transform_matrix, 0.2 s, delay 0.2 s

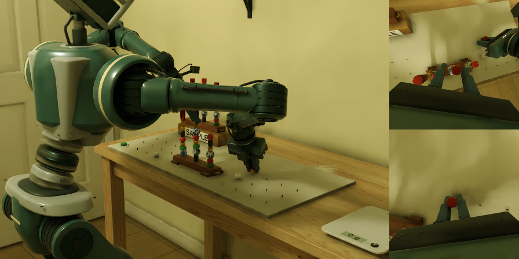R 513 -169 37, 47 17 -87, 35 -94 0, 15. L 420 4 179, 45 -22 -87, -44 -90 0, 36. Base. Camera -619 -1265 590, 61 75 -26, 77 -63 -1
right matrix: 0.809 0.353 0.469 0.513 0.308 -0.936 0.173 -0.169 0.500 0.005 -0.866 0.037; gripper: 0.015
left matrix: 0.780 -0.438 0.447 0.420 -0.379 -0.899 -0.219 0.004 0.498 0.002 -0.867 0.179; gripper: 0.036
base: 0.000 0.000 0.000

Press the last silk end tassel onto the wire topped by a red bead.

right matrix: 0.804 0.368 0.468 0.498 0.320 -0.930 0.181 -0.156 0.501 0.004 -0.865 0.081; gripper: 0.000
left matrix: 0.781 -0.433 0.450 0.404 -0.375 -0.901 -0.218 0.046 0.500 0.002 -0.866 0.232
